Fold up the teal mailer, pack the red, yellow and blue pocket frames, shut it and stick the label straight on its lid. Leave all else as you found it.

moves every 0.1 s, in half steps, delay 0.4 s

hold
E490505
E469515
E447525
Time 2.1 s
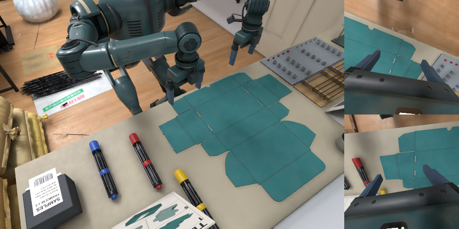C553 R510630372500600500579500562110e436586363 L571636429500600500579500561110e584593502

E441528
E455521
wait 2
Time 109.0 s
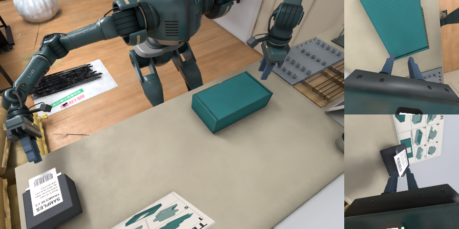C553 R398641314548532418516405472024e378624434 L581627394500600500508500600036e609567464

R514502480495500497500
R505500491
hold
hold
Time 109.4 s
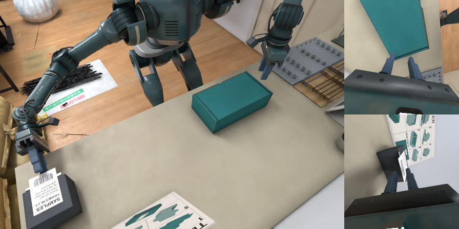C553 R402646307551515415508401487024e385639428 L581627394500600500508500600036e609567464

R500498500500500500476
hold
hold
hold
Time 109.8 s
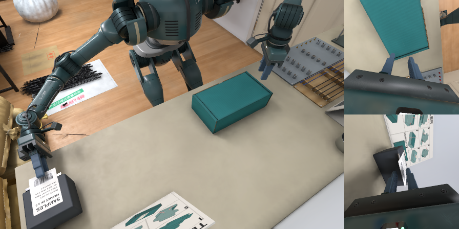C553 R403647305551512415507401490024e387640426 L581628394500600500508500600036e609567464

hold
hold
hold
hold
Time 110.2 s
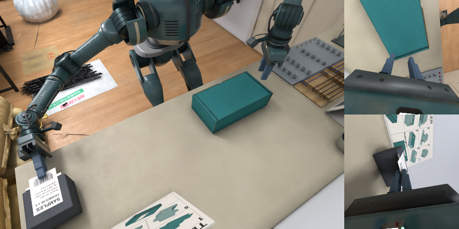C553 R403646304551512415506401490002e387640426 L581627394500600500508500600036e609567464

R499508502
R499498502505498503500
R496482503509500505500 L500500500
R494450506514500508500
R500430512517498510500
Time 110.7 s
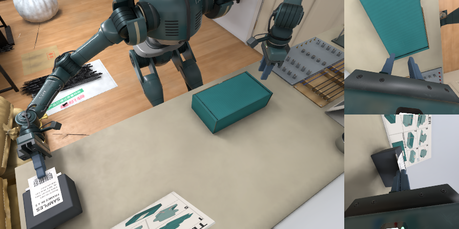C553 R403645304551511415506401491000e387641426 L581628394500600500508500600036e609567464

R536442530518498513500e471432523
R567470552517500510500e476450542
R579478563516500509500e479450550
R579480563514500508500e484448541
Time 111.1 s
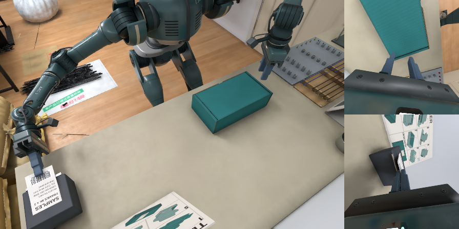C553 R403641305551518416509402485000e383633426 L581628394500600500508500600036e609567464

R581480564516500509500e488448534
R583482565517500507500e493452521
R581482564517500507500e496462511
R581480564517500507500e499476502
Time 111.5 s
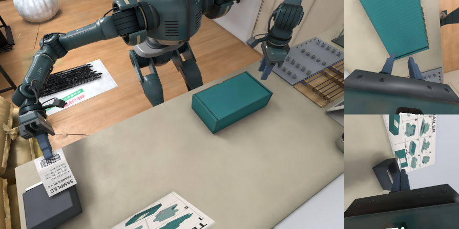C553 R415632315549533419517406472000e377620434 L581628394500600500508500600036e609567464

R581480564516500509500e499488493
R582480562516500509500e499490481
R583482561517500507500e506488462
R586482555515500506500e505490446
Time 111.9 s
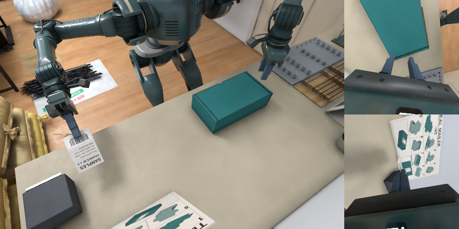C553 R433628330546546424524411461000e375609439 L581628394500600500508500600036e609568464

R590486548510500506500e512490426
R596490541509500505500
R601490529508500502500
R604494520
